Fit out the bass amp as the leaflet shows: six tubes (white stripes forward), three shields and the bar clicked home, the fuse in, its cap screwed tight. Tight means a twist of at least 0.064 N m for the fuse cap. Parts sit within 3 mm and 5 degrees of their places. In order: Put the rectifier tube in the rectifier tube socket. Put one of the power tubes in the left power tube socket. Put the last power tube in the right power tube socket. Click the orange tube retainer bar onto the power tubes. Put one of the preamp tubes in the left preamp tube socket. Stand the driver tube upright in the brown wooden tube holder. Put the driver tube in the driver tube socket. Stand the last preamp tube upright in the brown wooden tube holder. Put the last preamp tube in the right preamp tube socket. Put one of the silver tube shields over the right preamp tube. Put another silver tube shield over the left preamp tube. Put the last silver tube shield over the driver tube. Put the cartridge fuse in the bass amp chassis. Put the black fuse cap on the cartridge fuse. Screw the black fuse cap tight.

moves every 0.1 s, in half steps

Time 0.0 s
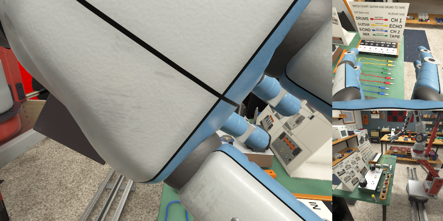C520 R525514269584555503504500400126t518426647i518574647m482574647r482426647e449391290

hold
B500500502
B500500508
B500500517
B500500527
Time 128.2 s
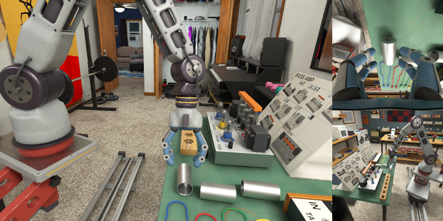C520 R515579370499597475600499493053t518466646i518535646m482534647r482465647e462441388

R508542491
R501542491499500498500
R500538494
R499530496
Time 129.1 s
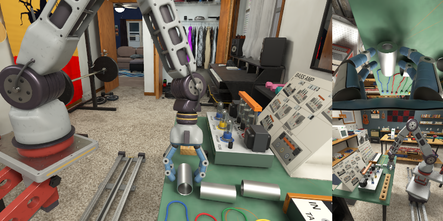C520 R516590368499597474600499493052t518466646i518534646m482534647r482466647e470447386

hold
Rt500504500i500496500m500495500r500505500
Rt500504500i500496500m500495500r500505500
Rt500504500i500496500m500495500r500505500
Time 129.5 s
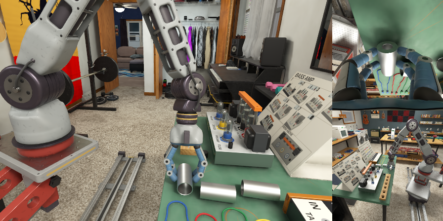C520 R516590368499597474600499493041t518472646i518529646m482528647r482472647e470447386

Rt500504500i500496500m500495500r500505500
Rt500504500i500496500m500499500r500501500
Ri500494499m500493498r500507498
Rt500513496i500480494m500479493r500521493
Rt500522492i500468487m500467486r500533486
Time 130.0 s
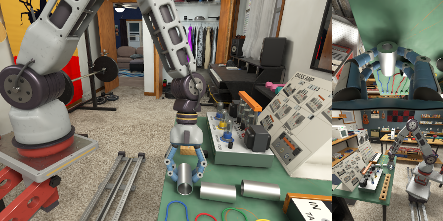C520 R516590368499597474600499493035t518474646i518526646m482525646r482475646e470447386

Rt500524490i500466485m500464484r500536484
R500498500
R500488500
R500478500
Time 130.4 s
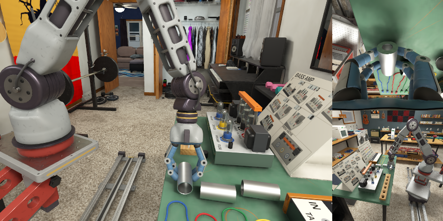C520 R516588368499597474600499493033t518475646i518525646m482525646r482475646e469447386

R500474500
R502476499
R502486499
hold
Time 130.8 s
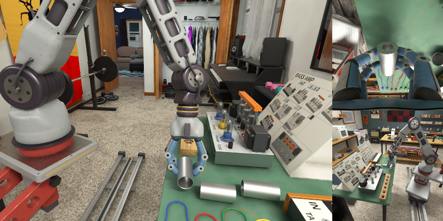C520 R516585367499597474600499493033t518475646i518525646m482525646r482475646e466444387

R500500500
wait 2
R507490508506502498500
R515480518515506495500
R524470526525508492500
